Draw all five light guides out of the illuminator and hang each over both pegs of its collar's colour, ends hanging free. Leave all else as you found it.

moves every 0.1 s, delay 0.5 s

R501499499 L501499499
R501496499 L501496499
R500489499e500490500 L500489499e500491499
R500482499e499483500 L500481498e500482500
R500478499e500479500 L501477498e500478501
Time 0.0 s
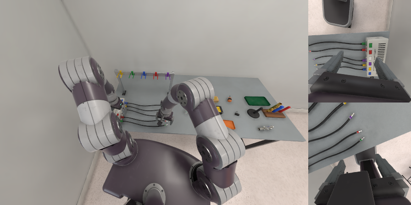C555 R517679331500600500595500470094e530562300 L435663341500600499404500529094e450548305

R501479498e500480500 L501479499e500480501
R501484498e499484502 L501484499e499484502
R501493499 Le499492502
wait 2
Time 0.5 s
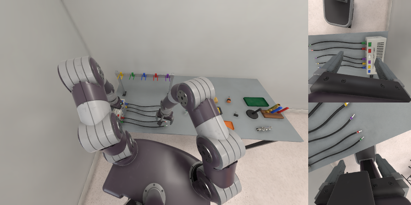C555 R517679331500600500595500470094e531562300 L435663341500600499404500529094e450549305

hold
hold
B500503501
B501510504
B503521509
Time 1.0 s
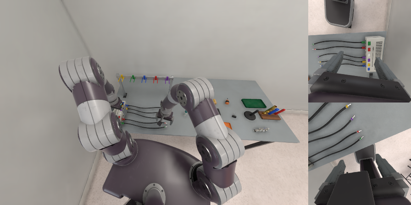C555 R517680331500600500595500470094e530562300 L435664341500600499404500529094e450549306

B504532514
B505542517
B506550521
B507556524
B507560525
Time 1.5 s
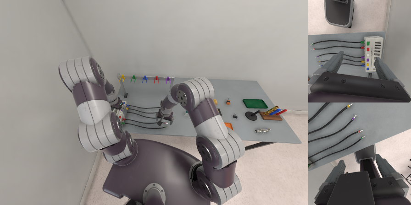C555 R516679331499600500595501470094e530562300 L434663341499600500404500529094e449549306

B507562525
B507562526
B506559525
B506554523
B506548520
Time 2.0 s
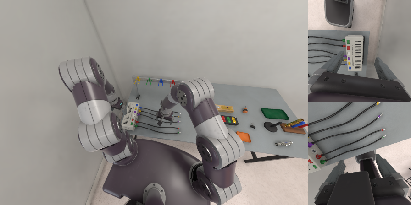C555 R517679331500600500595500470094e534562298 L435663341500600499404500529094e453548304

B505540517
B504531513
B502520508
L502498498 B501509504
hold
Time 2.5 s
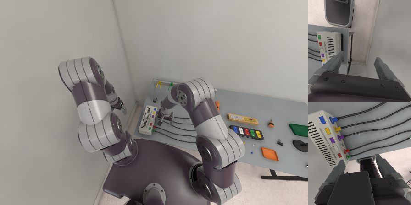C555 R518679330500600500595500470094e534562298 L435664341500600499404500529094e454548304

hold
hold
hold
hold
hold
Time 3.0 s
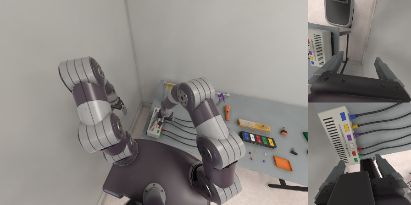C555 R518679330500600500595500470094e532562299 L436664341500600499404500529094e452548304

hold
hold
R505501500500496500460 L509501500500496500460
R509503501500491500460 L518504501500491500460
R514505502500487500460 L528506502500487500460
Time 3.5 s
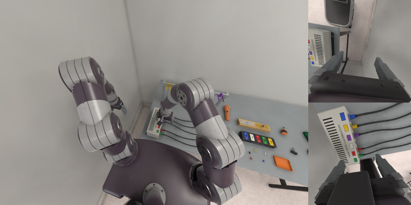C555 R517679331500600499595500470094e531562300 L435664341500600499404500529094e450548305

R518506502500485500470 L535507503500485500464
R519507503500483500500 L537508504500483500500
R519507503500482500500 L537509504501483499500
R518507503501483500500 L538509503501483499500
R518507503501483500500 L538508503500482499500
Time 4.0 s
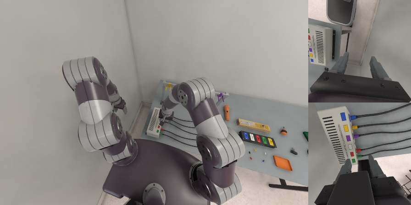C555 R520680331500600500598500479040e532562301 L440665342500600499402500520054e452549306

R519507502500482500500 L538508503500482499500
R519507503500482499500 L538509503501483499500
R519507503501483499500 L538508504501483499500
R518507503501483500500 L538508503500482499500
R517507503500483500500 L538508504500482499500
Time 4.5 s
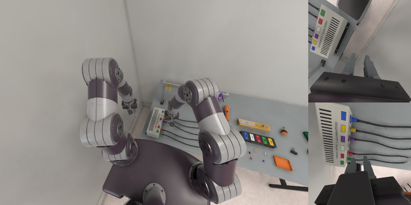C555 R529685334499600500599501511024e537565304 L459670345499600499401499489028e461551311

R517507503500483500500 L537509504501483499500
R517507502500483500500 L537509503501483499500
R516508502501482499500 L537510503500482499500
R515508502501482499500 L536511504500482499500
R515508502500483500500 L536512504501483499500
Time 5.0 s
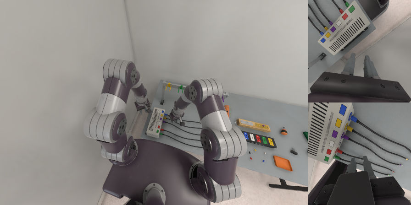C555 R539689336500600500590501543024e543568308 L479675347499600499410499456028e472555315

R517510503500483500500 L535513503501483499500
R519512503500483500500 L534514503500483498500
R520513503501483500500 L533515503500482498500
R519514503501483499500 L533517503500482499500
R517514503500483499500 L532518504501483499500
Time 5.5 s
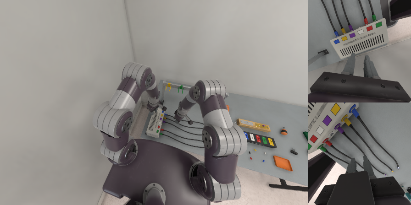C555 R548694338500600500571500571024e549572311 L499681350499600500429499429028e484562319

R516513503500483500500 L530517504501484499500
R512511502501486500500 L524514502500486499500
R508508501501491499500 L518510501500490499500
R504503500500495499500 L509504500501495499500
L502500500
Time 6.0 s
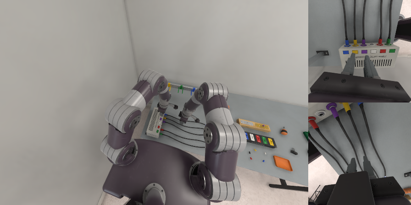C555 R558701340500600500544500590024e556579314 L517690352499600499456499410028e496572322

hold
L499500499500500500500
hold
hold
hold
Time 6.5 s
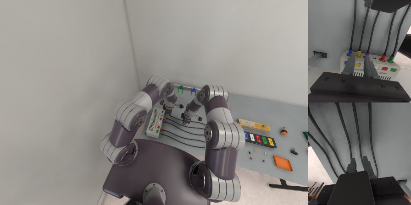C555 R563706341500600500526500597024e560584316 L526696354500600500473500404028e503580323

hold
R499499498 L499498499
R499498498
hold
L499499499
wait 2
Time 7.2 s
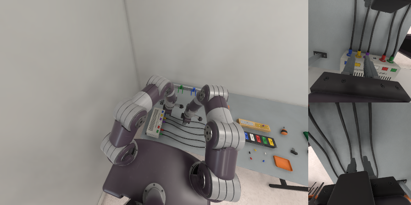C555 R563706341500600500526500597024e560584316 L526696354500600500473500404028e503580324

R499511500500502500500 L499510499
R499523501500503500500 L498521499
R499530502500503500500 L498529500
R499532503501504500500 L498531500
R499527502501503500500 L498528499
R499519500501502500500 L499522498
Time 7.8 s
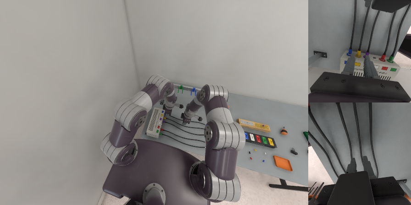C555 R562706341500600500526500597024e560584316 L526696354500600500473500404028e503580323

R499514499 L499518498
R499512498 L499515499
R500507499 L499509500
L500502500
hold
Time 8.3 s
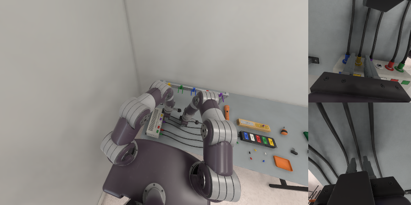C555 R562722343500600500532500595024e560598319 L525712353500600500473500404028e505592327

hold
R499500499
R499502499
R500499499
hold
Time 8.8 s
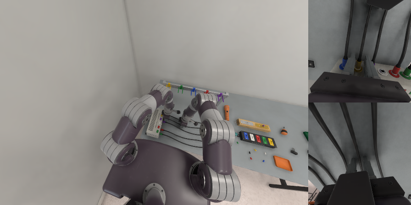C555 R562726343500600500533500594024e560603320 L525717354500600500473500404028e506598328

R499499500
hold
hold
hold
R499499500500500500476 L500499499500500500472
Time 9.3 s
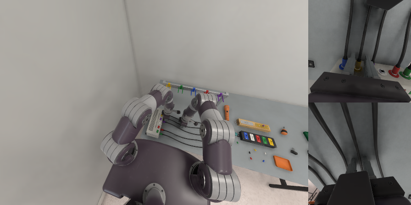C555 R562726343500600500533500594024e560603320 L525717354500600500473500404028e506598328

R499499501
hold
R501498500 L500499498
R507497498 L507499496
R514496495 L515499494
R518496493 L519499492
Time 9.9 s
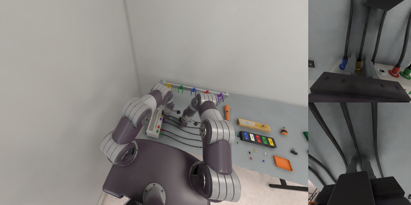C555 R562726343500600500533500594009e560603320 L525717354500600500473500404014e506597328

R519496493 L521501492
R517497494 L517508493
R514498495 L512516495
R509498497 L507520497
R505498499 L504519499
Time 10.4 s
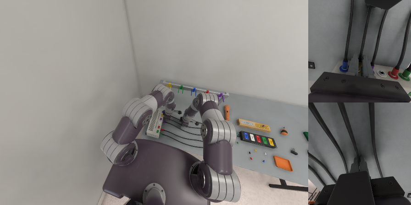C555 R565725342500600500533500595007e563602319 L528717353499600500473500404013e509598327

L502511499
L500503499
hold
hold
L500499499500500500515
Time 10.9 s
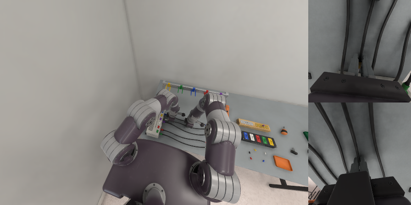C555 R573725340500600500533500594007e569601319 L535723351499600500473499404013e513605325

hold
hold
hold
R500497499 L499497500
R500486499 L499487500
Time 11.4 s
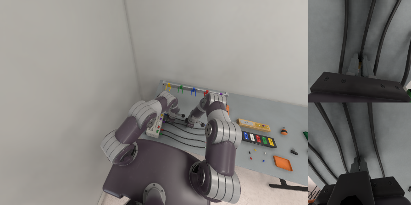C555 R574724340500600500533500594007e570601318 L536726350500600500473500404013e513608325

R499473500 L499475499
R499460500 L500462499
R499451499 L499453499
R500447500 L494450497
R500447500 L487453494
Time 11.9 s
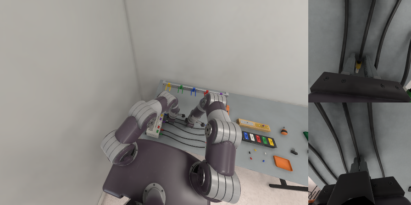C555 R574724340500600500533500595007e569601318 L536726350500600500473500404028e513608325

R499447500 L475463490
R499447500 L463475485
R498448501 L456487482
R495447503 L453496481
R490449505 L452501481
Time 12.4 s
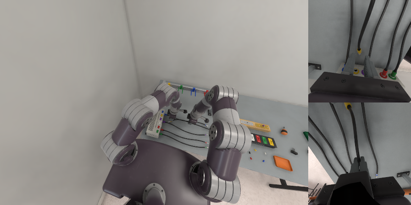C555 R574703340500600501533499594007e568581313 L535706350500600501473501404028e510589323

R485451509500500499500 L451502480
R478456514502498499500 L451501480
R470461517504497499500 L452501480
R464469521506496499500 L453501480
R460477524507495498500 L455501482e473498500
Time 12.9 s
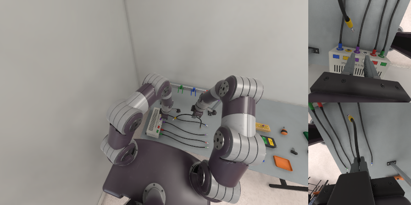C555 R574674340500600501533499595007e565560302 L517694342501600500473501404028e499573319

R457485525507495498500e488500498 L464501485e475500497
R456490525507495498500e478501506 L474501489e481501494
R455493525508495498500 L487500494
R455495526509495498500
R456496526508496498500
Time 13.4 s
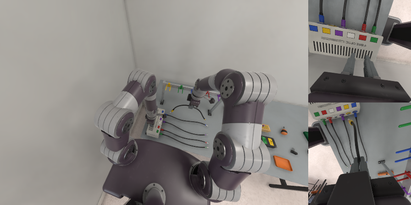C555 R560652348502600507529493596007e556549293 L491695332500600500473500404028e486569320

R457495525508496498500
R464495520509496497500
R475497514508497498500
R487498506505499499500 L500499499
hold
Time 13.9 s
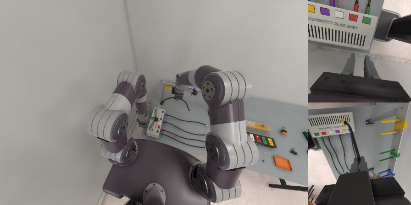C555 R537647362506598520519479596007e544551296 L480696327500600500473500404028e478569318

R501499499
hold
hold
hold
R501499498
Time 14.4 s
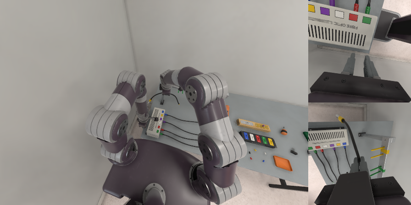C555 R521646372509594532513467593007e535555298 L480696327500600500473500404028e478569318

R502499498 L501499498
hold
L501499499
hold
hold
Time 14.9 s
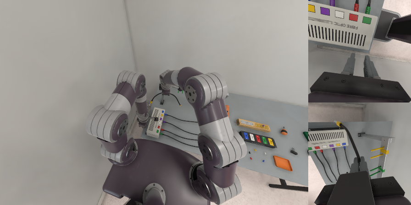C555 R521646372509594533513466593007e535555298 L480696327500600500473500404028e478569318

hold
hold
R505501509
R509503521
R511505529
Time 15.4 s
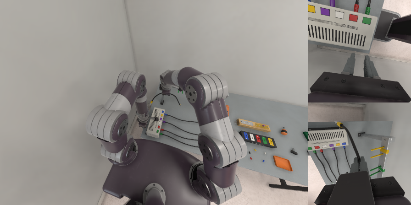C555 R521646372509594533513466593007e535555298 L480696327500600500473500404028e478569318

R511504532
R511503531
R509502528
R506504520
R504506511
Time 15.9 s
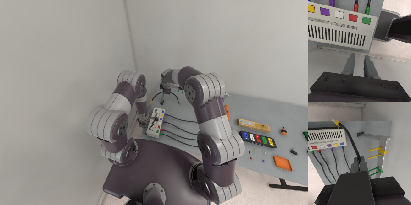C555 R523646376509594532513467593007e535558301 L480696327500600500473500404028e478569319

R503503504
R501500500
hold
hold
hold
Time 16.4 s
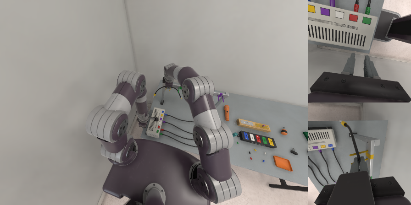C555 R527649392509594532513467594007e537570311 L480696327500600500473500404028e478569318

R501499499500500500517
hold
hold
R500494495
R498485491499500500500
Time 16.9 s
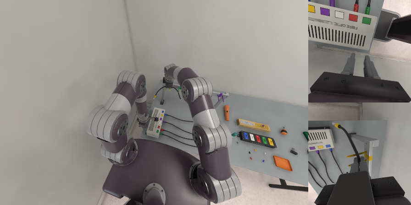C555 R528650393509594533513466593007e537571312 L480696327500600500473500404028e478569318

R495480481497500501500
R493484469495500501500
R491491460494500502500
R491498454492500502500
R495507453491501503500
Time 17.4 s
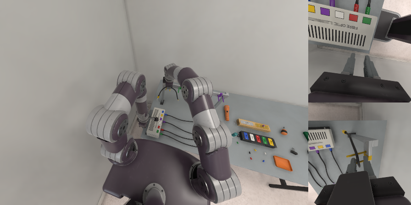C555 R528649393509594533513466593024e537570311 L480696327500600500473500404028e478569318

R501517455490502503500
R508524458489503503500
R512529461489504504500
R515532464490504503500
R516533466491504502500
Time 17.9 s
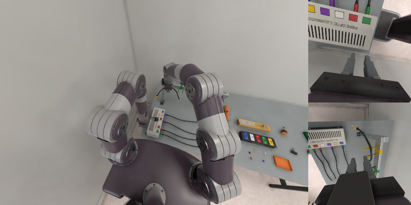C555 R524643376507597525513475596024e537559302 L480696327500600500473500404028e478569318

R515533467494504502500
R515533467496504502500
R516532467498505501500
R516532468499504500500
R515532468500504500500 L506500497
